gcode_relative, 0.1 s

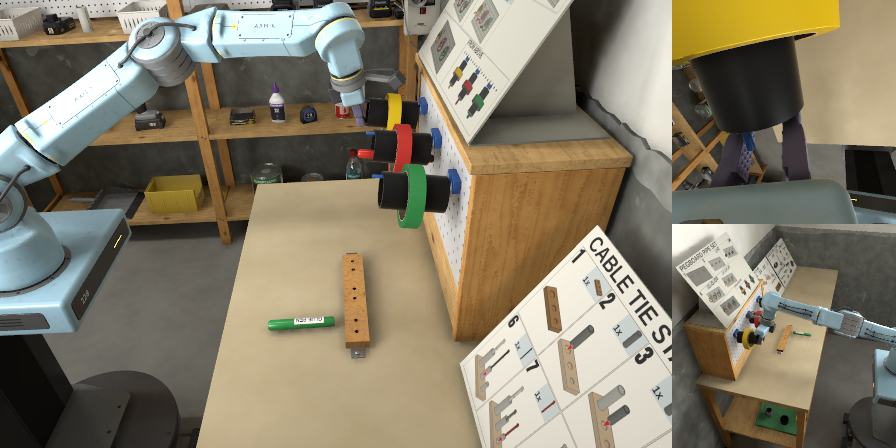R 743 185 237, 21 24 -95, -3 -97 -25, 24. Camera 705 -761 643, -2 82 -57, 100 -1 -5

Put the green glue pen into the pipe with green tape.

G91 G1 X-0.1 Y-0.5 Z-0.2
